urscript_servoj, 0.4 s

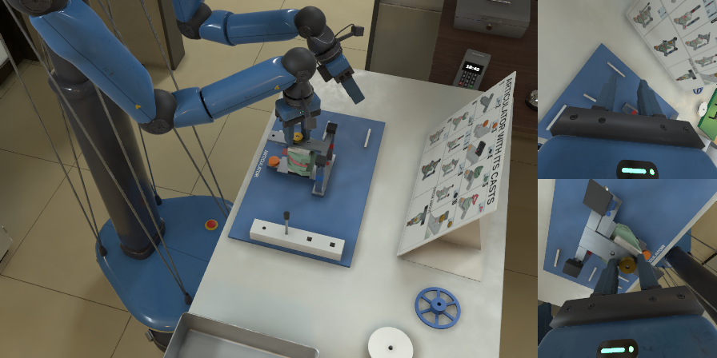R joints -35 17 92 0 -108 -104, 449 47 142, 0 0 -100, -66 -75 0, 35. L joints 1 -3 112 0 -75 -142, 540 220 163, 57 0 -82, 51 -79 35, 38. Torso joints 834. Base. Camera 769 -832 1157, -26 56 -78, 92 39 -2
servoj([-0.6178, 0.2921, 1.5975, -0.0003, -1.8895, -1.8068]) # right
rq_move(160) # right
servoj([0.0092, -0.0462, 1.9601, 0.0017, -1.3022, -2.4844]) # left
rq_move(152) # left
set_torso([0.834])
set_base([0.000, 0.000, 0.0000])

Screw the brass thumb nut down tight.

servoj([-0.6157, 0.2920, 1.5965, 0.0001, -1.8891, -2.3090]) # right
rq_move(211) # right
